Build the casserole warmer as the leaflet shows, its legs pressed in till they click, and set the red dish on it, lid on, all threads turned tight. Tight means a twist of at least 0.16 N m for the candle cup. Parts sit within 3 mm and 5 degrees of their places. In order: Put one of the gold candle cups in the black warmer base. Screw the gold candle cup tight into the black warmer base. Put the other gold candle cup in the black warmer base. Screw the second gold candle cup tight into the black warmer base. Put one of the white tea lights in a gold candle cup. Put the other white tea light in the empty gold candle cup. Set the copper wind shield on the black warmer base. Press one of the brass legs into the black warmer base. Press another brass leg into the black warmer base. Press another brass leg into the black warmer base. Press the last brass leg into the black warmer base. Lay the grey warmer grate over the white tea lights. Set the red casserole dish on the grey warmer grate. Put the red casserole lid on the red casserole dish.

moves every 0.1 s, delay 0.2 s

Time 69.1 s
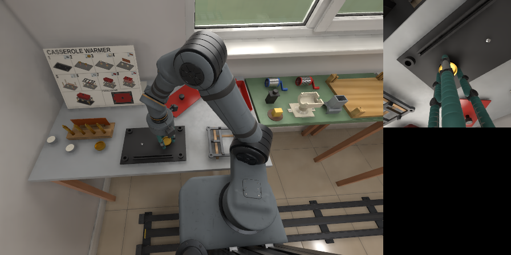C558 R468673339500600500400500492045e503554323 E496558

R501500500500555500500
R501500500500555500500
R501500500500556500500
R501500500500555500500
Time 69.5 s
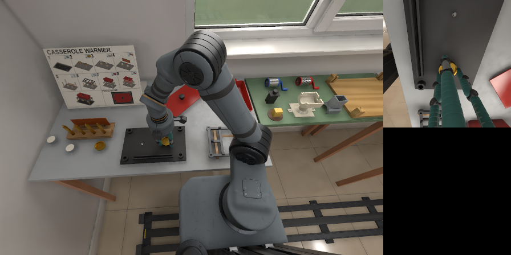C558 R468673339500600500427500569045e503554323 E496558

R501500500500555500500
R501500500500555500500
R501500500500555500500
R501500500500555500500
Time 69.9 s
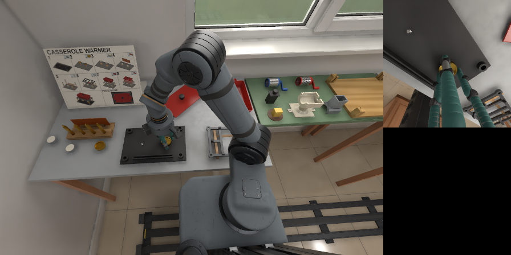C558 R468673339500600500503500600045e502553323 E496558

R501500500500555500500
R501500500500555500500
R501500500500555500500
R501500500500556500500
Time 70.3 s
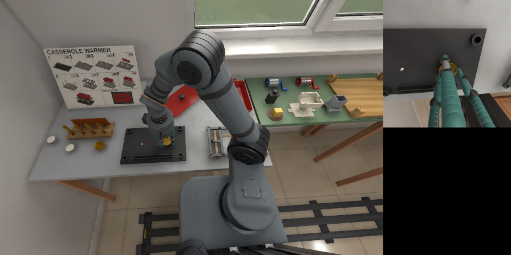C558 R468673339500600500583500556045e502553323 E496558

R501500500500555500500
R501500500500555500500
R501500500500555500500
R500500500500555500500e502501500
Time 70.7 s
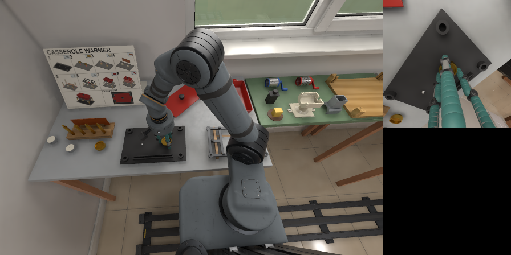C558 R468673339500600500599500485045e502553323 E496558

R500500500500556500500
R500500500500556500500
R500500500500554500500
R500500500500549500500
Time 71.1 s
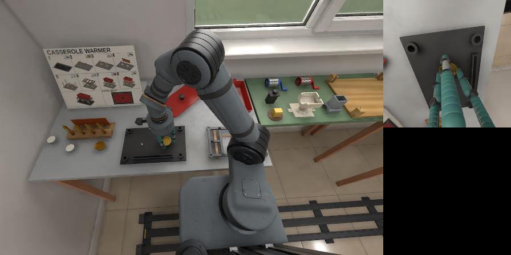C558 R468674339500600500545500411045e501553323 E496558

R500500500500541500510
R500500500500526500500
R500499500500511500500
R500500500500503500500
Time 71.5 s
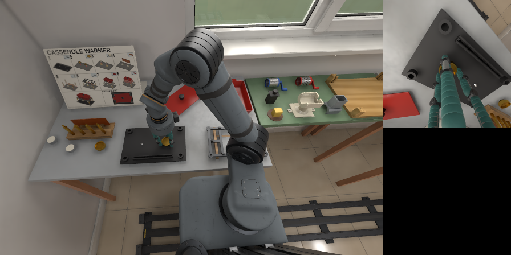C558 R468674338500600500484500401046e501553323 E496558

hold
R500500500
hold
hold
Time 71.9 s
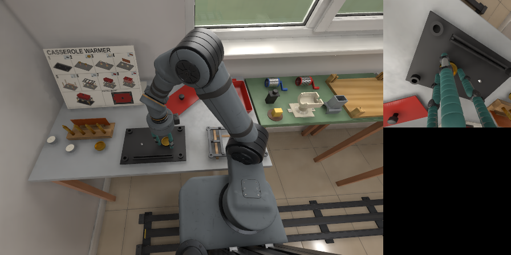C558 R468674339500600500474500404056e501553323 E496558

hold
R500500500500485500500
R500500500500468499500
R500499500500457499500
R500498500500450500500
R500498500500447501500
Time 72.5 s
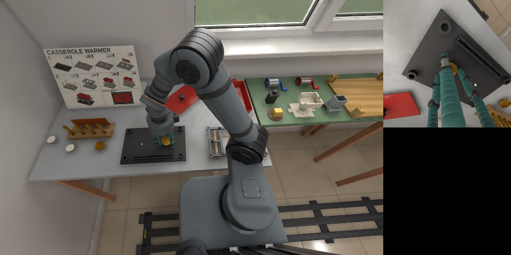C558 R468673339500600500497500400056e501553323 E496558

R500498500500447500500
R500499500500448500500
R500500500500448500500
R501500500499448500500
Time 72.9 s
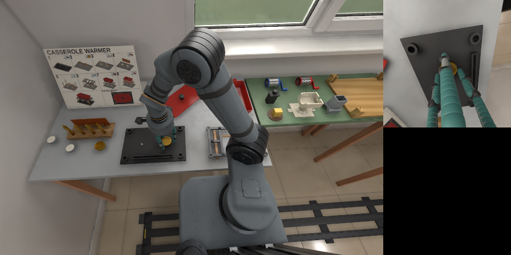C558 R468673338500600501576500435056e502552323 E496558

R500500500499447500500
R499500500500447500500
R500500500500447500500
R500500500500448500500
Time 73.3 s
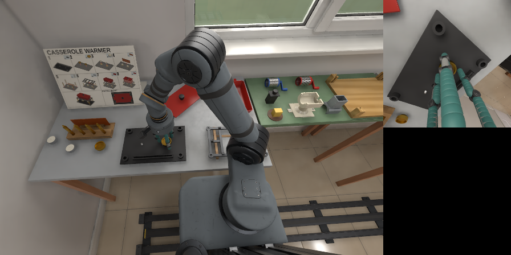C558 R468673339500600500600500509056e502553323 E496558

R500500500500448500500
R500500500500447500500
R500500500500447499500
R500500500500448499500
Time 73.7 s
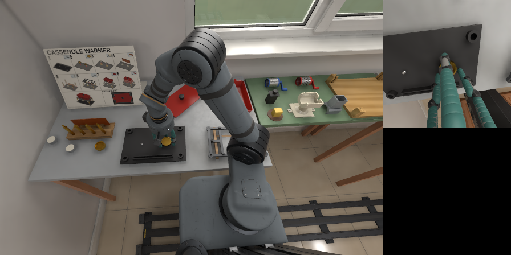C558 R468673339500600500570500571056e502553323 E496558

R500500500499447500500
R500501500499447500500
R500502501500449500500
R500503500500453500500
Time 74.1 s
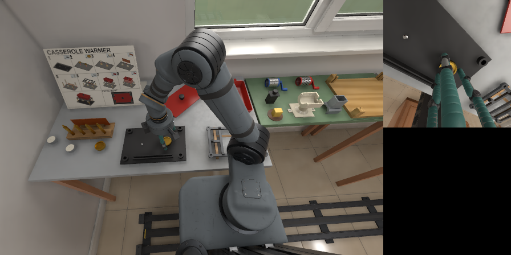C558 R468673339500600500486500599056e502553323 E496558

R500502500500460500482
R500501500500475500500
R500500500500490500500
R500500500500497500500
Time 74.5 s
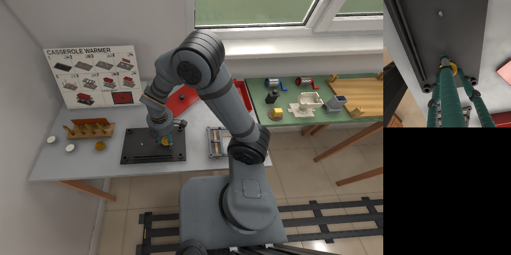C558 R468674339500600500432500573054e502553323 E496558

hold
hold
R500500500500514500500
R500500500500529500500
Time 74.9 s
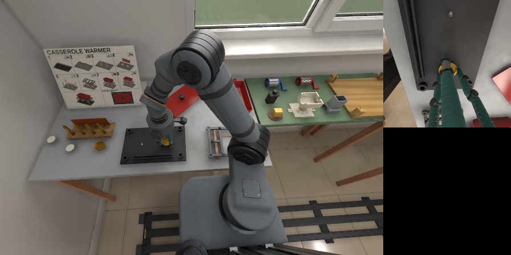C558 R468674339500600500425500566046e502553323 E496558

R500500500500538500500
R501500500500544500500e502502500
R501500500500546500500
R501500500500546500500
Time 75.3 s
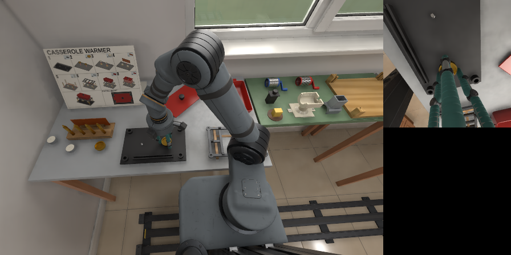C558 R468674339500600500454500589046e502553323 E496558

R501500500500542500500
R501500500500536500500
R501499500500531499500
R501499500500529499500
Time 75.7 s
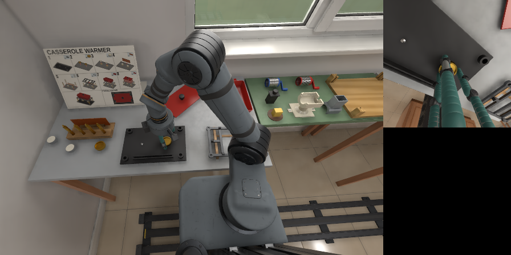C558 R468673339500600500521500598046e502553323 E496558

R501499500500528500500
R501499500500527500500
R501499500500527499500
R501499500500527500500
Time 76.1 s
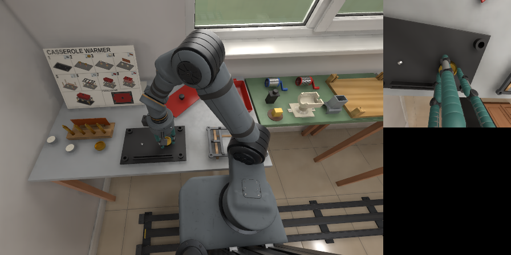C558 R468673339500600500566500575046e502553323 E496558

R501499500500527500500
R501499500500527499500
R501499500500527499500
R501499500500527500500
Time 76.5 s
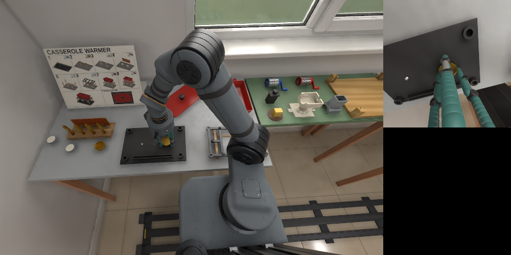C558 R468674339500600500588500547046e502553323 E496558

R501499500500527500500
R501499500500526499500
R500500500500494500500
hold
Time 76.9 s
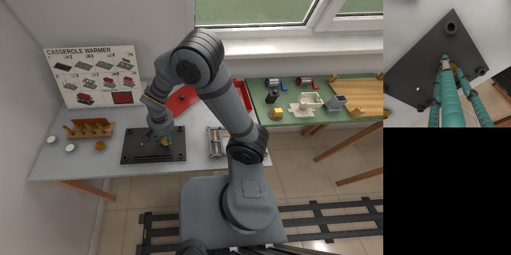C558 R468674338500600500600500503046e501553323 E496558

hold
hold
hold
R500500500500503500500
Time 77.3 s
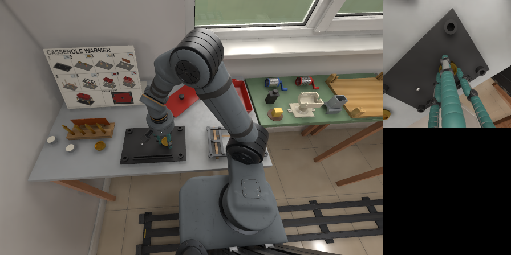C558 R468674339500600500599500512045e501553323 E496558

R500500500500508500500
R500500500500510500500
R500500500500510500500
hold
hold
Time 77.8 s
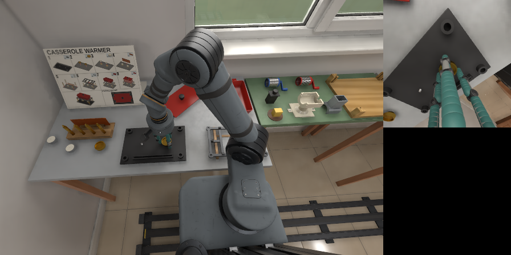C558 R468674339500600500600500504045e501553323 E496558

hold
R500499500500501500510
hold
hold
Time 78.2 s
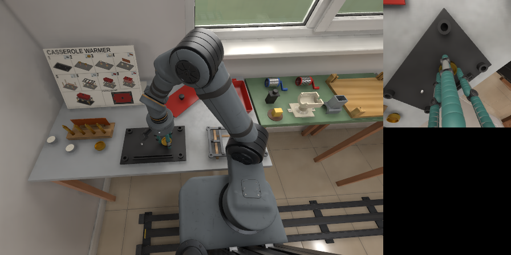C558 R468674339500600500600500499046e501553323 E496558

hold
hold
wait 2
R500493500
R500486500500499500508
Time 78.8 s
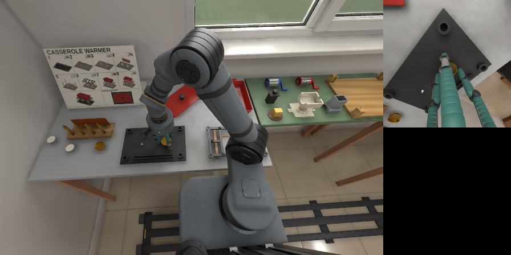C558 R468673339500600500600500498056e501553323 E496558

R499481500500495500500
R497481499500490500500
R487486499500484500500
R475491499500479500500
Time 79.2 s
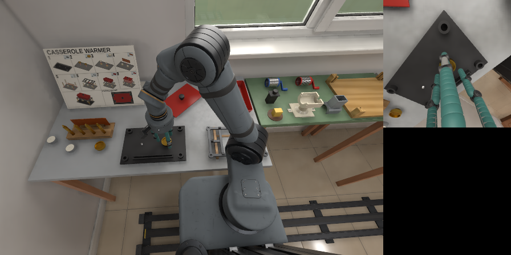C558 R468668339500600500600500501063e504550322 E496558

R462496498500474499500
R453498498500470499500
R449499497500468500500
R449500497500467501500
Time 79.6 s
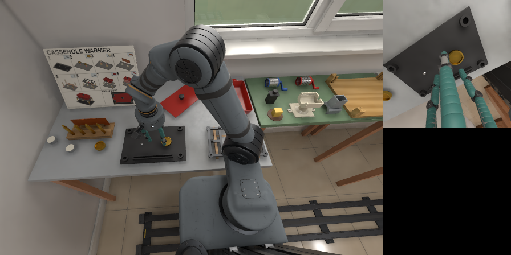C558 R455663338500600500593500538064e495552321 E496558

R449500498500467501500
R448500498500467501500
R447501497501467501500
R448501497501468501500
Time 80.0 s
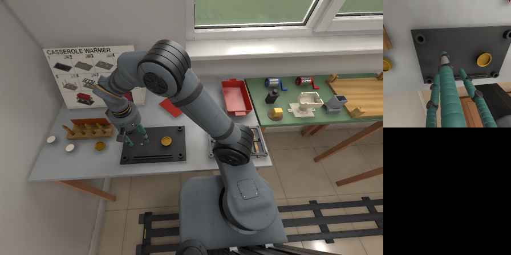C558 R432663337501600499563500578064e478560320 E496558

R449500497501468501500
R450500498500469501500
R454501498500472501500
R460501499501475501500
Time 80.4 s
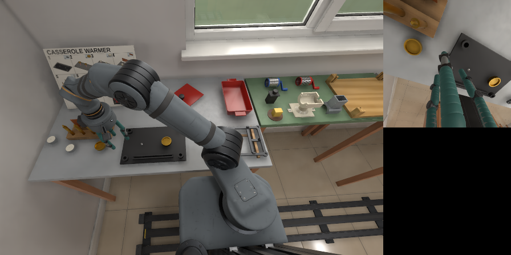C558 R410663335501600499518500598064e460572318 E496558

R468501499501480502500
R475502499501485502500
R484504500501490501500
R491505500500494500500
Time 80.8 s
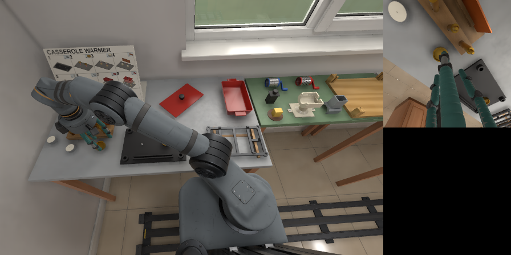C558 R395663334501600499486501599064e450580316 E496558

hold
hold
hold
R499500500
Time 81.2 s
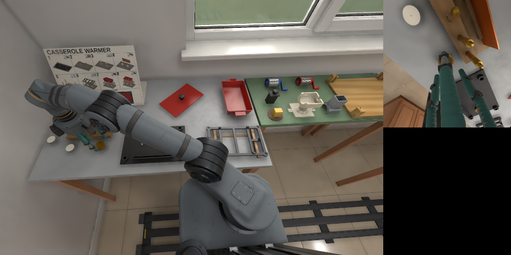C558 R391665334501600499476501597064e446586315 E496558

hold
hold
R500506500
R499512499501500501500
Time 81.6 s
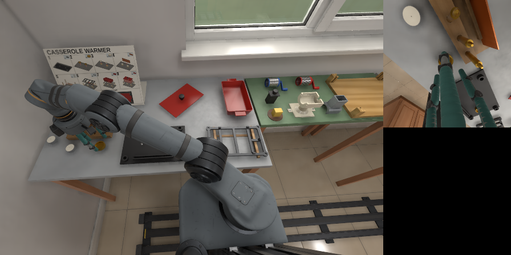C558 R390665334500600500476501597064e446586315 E496558

R498519499
R498523500
R498520500
R499512500500500500474
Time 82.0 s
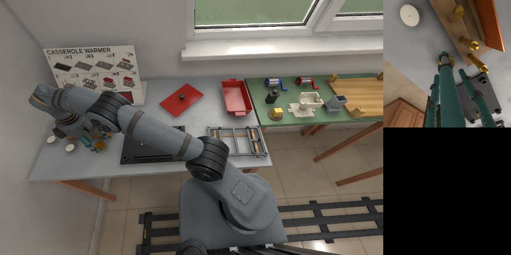C558 R390670334500600501476499597064e445587315 E496558

R500505500
hold
R499500500
hold
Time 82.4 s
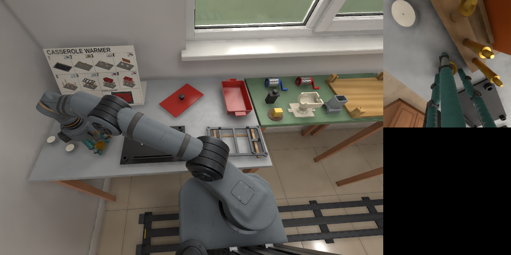C558 R390676334500600500476500597055e444590316 E496558

hold
R501495500500499501500
R503488500500497501500
R511482501500491500500
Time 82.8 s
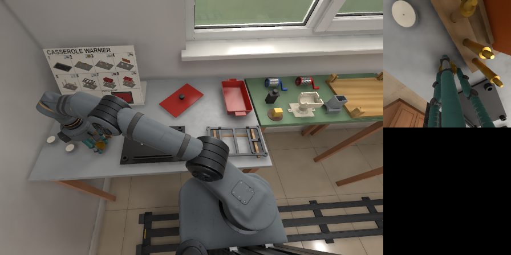C558 R390676334500600500476500597046e445590316 E496558

R520482501500483499500
R531485502500476499500
R541490502499471499500
R547495502499468499500
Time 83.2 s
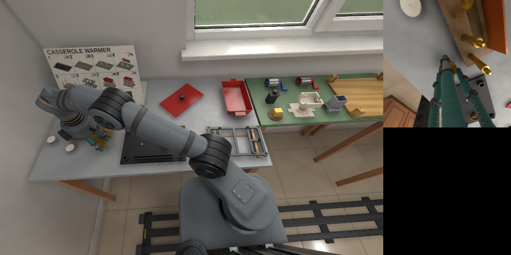C558 R396669334499600501458499591046e453579317 E496558

R550498502499466499500
R549499502499467499500
R547500502499469499500
R541500502500473499500
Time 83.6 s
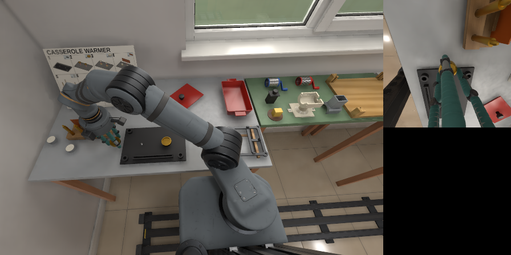C558 R416667335499600501419499559046e470566320 E496558

R535500502500476499500
R527500502500481499500
R521501501499486499500
R514502500500491499500
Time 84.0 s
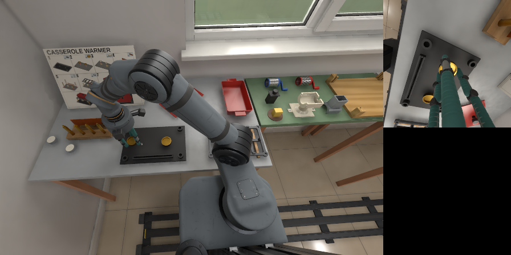C558 R432667336499600500404499526046e480561321 E496558

R507504501500495499500
R502504501
R500503500
hold
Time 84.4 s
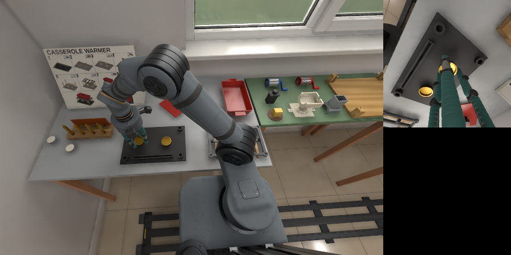C558 R438668337500600500401500511046e484560321 E496558

hold
hold
hold
R500501500
